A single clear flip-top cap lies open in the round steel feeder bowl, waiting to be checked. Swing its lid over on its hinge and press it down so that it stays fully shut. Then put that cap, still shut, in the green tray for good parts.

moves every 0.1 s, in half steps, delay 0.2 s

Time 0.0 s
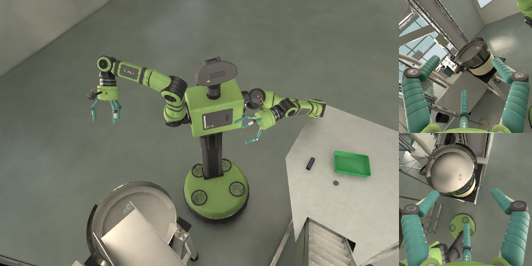C555 R396715422490574434402480492102e466692440 L532736417410510458460517590102e633771470

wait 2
R496504501502502499500
R490508506505508497500
R482516512508514494500e487504480
R477522517510518492500e479508471
R471528523513524489500e473512464
R467534530518530488500e468516458
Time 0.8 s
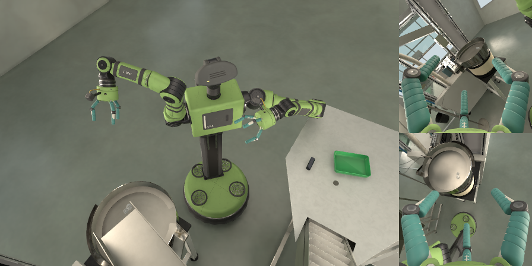C555 R393717424487577438402483499102e464693437 L532736417410510458460517590102e633771471

R463536538522538487500e462520450
R460538547526544488500e458526443
R462538556528550487500e450532439
R463536567532556488500e445540435
R469532576536562491500e438548431
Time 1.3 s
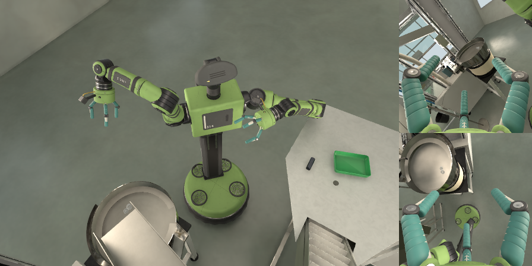C555 R385725433479588457404490526102e455698426 L532736417410510458460517590102e633771471

R475524584539570494500e434558430
R484512591542574497500e429568433
R495498596545580502500e424578438
R509480596549584509500e420588445
R525464592554588517500e418596451
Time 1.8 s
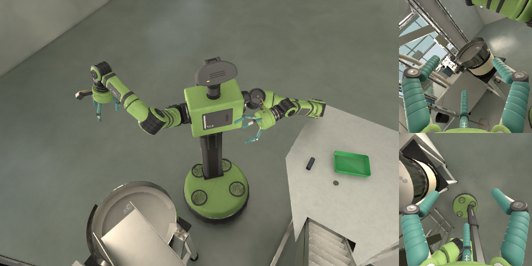C555 R380730452471596500431479569102e440711411 L532736417410510458460517590102e633771471

R541446579558590522500e415604460
R555432565561590529500e409606475
R565428549562582525500e406602495
R566438541560570508500e402590517
R564450538554558484500e401574537
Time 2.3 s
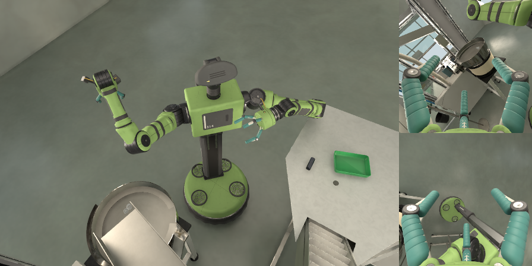C555 R389718470476577560494437578102e420733403 L532736417410510458460517590102e633771471

R561458535548552468500e400564554
R564458526542552462500e405558565
R565456512537556462500e411552577
R566454493533560463500e415546591
R564456478530564467500e424540595
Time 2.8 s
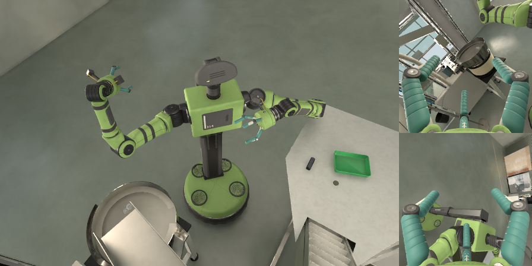C555 R404707476520547586507412547102e399748415 L532736417410510458460517590102e633771471

R560460462525566468500e432534604
R552466452522568473500e441526608
R549474435520572479500e451518613
R556488409522576496500e464510602
R564512385527574514500e477504579
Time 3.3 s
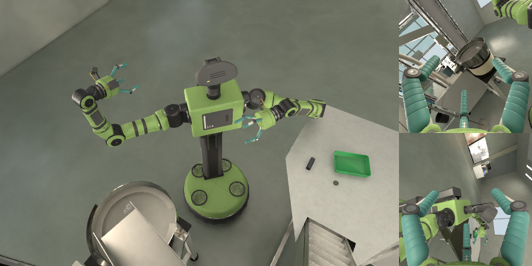C555 R417698467570520569504403525102e383756438 L532736417410510458460517590102e633771471

R566532371536566528500e487496555
R560546369548558538500e495492540
R548552376563552542500e497486532
R535558387573546543500e498480531
R525564399580544542500
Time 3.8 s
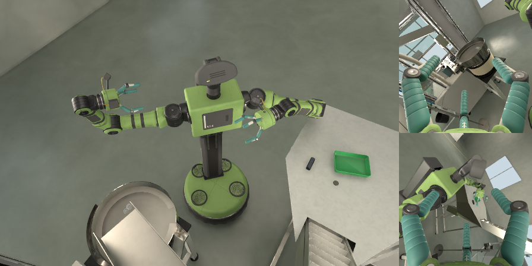C555 R431704440592523533529405486102e380755451 L532736417410510458460517590102e633771471

R520570410578542540500
R516572419576540539500
R514574427571536538500
R509574436565534536500
R504572447559532535500
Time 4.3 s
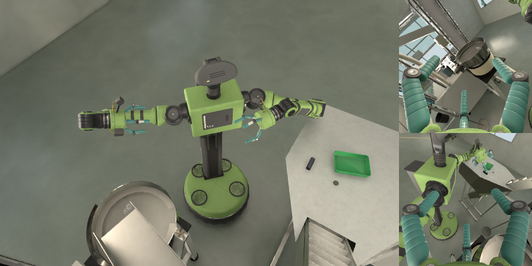C555 R436720420591537521540445426102e380749456 L532736417410510458460517590102e633771471

R499570456553528533500
R497566466550526530500
R497560472544522529500
R496552476539520525500
R497546481531518523500
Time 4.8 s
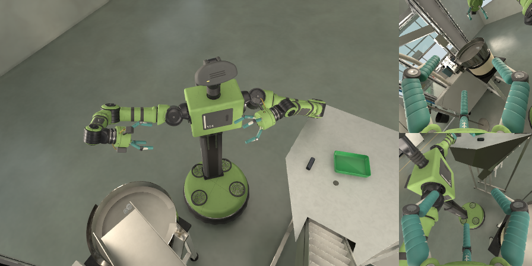C555 R436736410584550521529491405102e381743457 L532736417410510458460517590102e633771471

R495540486526516519500
R496532491521512516500
R495524495518508511500
R497516497511506507500
R499508498505504504500
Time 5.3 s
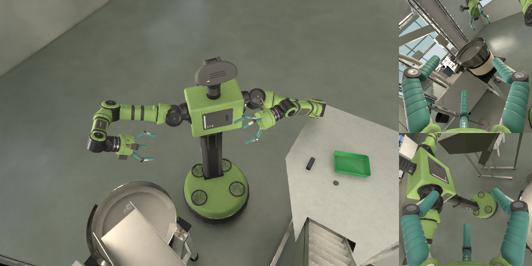C555 R435745407578558524518515403102e382739457 L532736417410510458460517590102e633771471

R501502498501502502500
hold
R500500500 L500500500
hold
hold
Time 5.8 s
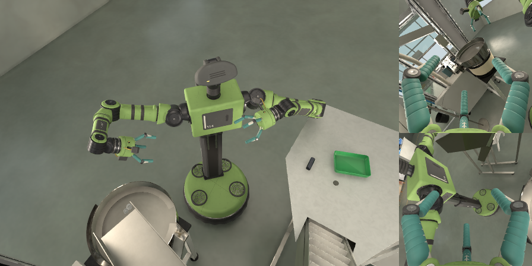C555 R435746406577559524516518403102e383739457 L532736417410510458460517590102e633771471

R497502495498506499500
R493504488496516499493
R488508476492532500500
R480512466489546501487
R473516455485560502500
R467518447482570504492
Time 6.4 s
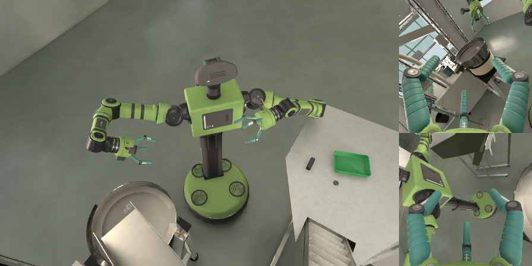C555 R433747402580559508499514401087e382739463 L532736417410510458460517590102e633771471

R464518442482574505500
R462520442483576508493e530468589
R460520441484576512500e538460583
R459520443486578515493e547450573
R459518443488578515500e547446556
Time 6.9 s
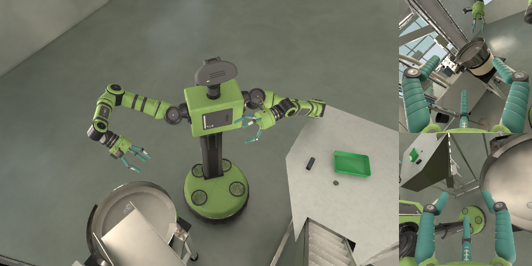C555 R425752389567561457446501416073e387733482 L532736417410510458460517590102e633771470

R459520445491576516492e546444537
R457522445497572520500e547430509
R455524444504568522491e556412478
R456530440520558524500e557400435
R457536438535546524494e547410395
